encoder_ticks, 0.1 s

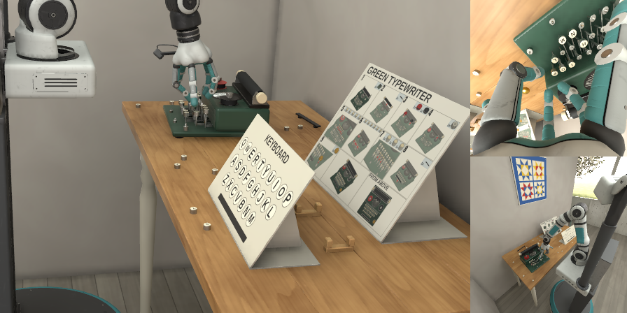R joints -11 8 139 -8 21 18, 451 66 116, 22 -1 -97, 97 1 22, 34, tips 0 -25 147, 112 -36 130, 15 20 146, -15 20 147, -112 -36 130. Torso joints 669. Base. Camera 29 -1715 580, 27 90 -33, 96 -27 7
1920,2140,3628,1957,2283,2251,34,0,-25,147,112,-36,130,15,20,146,-15,20,147,-112,-36,130,669,0,0,2048

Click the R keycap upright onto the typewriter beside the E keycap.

2039,2132,3649,2020,2284,2043,35,0,-25,147,113,-37,129,15,21,147,-15,21,147,-113,-37,129,669,0,0,2048
